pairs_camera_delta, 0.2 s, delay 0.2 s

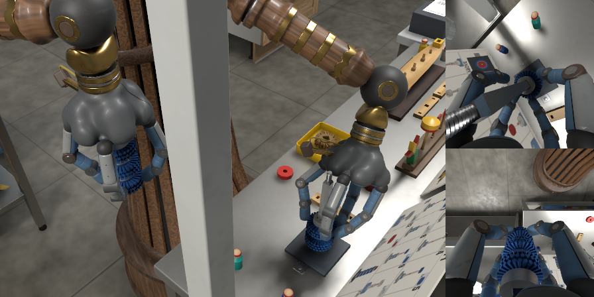R -165 42 790, 3 74 67, 100 -6 2, 51, tips 0 -33 177, 33 1 176, 0 37 177, -37 1 177. L 218 153 938, -26 93 27, -82 -36 44, 52, tips 0 60 178, 42 0 178, -1 -12 180, -42 0 179. Base. Camera 832, -3 -75 -66

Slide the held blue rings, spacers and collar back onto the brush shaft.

R: position x=+0 y=-1 z=+0 grip=-15 thumb thumb_x=-2 thumb_y=+20 thumb_z=-10 index index_x=-30 index_y=+5 index_z=-16 middle middle_x=-6 middle_y=-43 middle_z=-27 ring ring_x=+44 ring_y=+8 ring_z=-28 | L: position x=+0 y=+0 z=+0 rotation rx=+0.0 ry=+0.1 rz=-0.1 grip=+11 thumb thumb_x=+0 thumb_y=+17 thumb_z=+0 index index_x=+0 index_y=+0 index_z=+0 middle middle_x=+0 middle_y=-8 middle_z=+1 ring ring_x=+0 ring_y=+0 ring_z=+0 | base forward=+0 left=+0 turn_left=+0.0
